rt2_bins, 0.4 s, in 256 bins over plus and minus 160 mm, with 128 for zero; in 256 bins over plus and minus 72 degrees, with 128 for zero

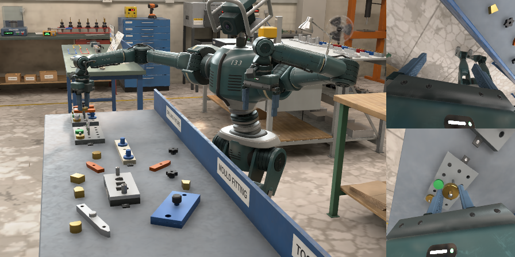R 434 -594 134, 1 1 -100, -96 -29 -1, 37. L 339 359 285, 0 0 -100, 0 -100 0, 110. Base. Camera 1603 1337 666, -67 -69 -27, -72 69 2

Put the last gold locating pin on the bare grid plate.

0 132 101 82 128 128 127 195 128 128 128 128 128 128 0 128 128 128
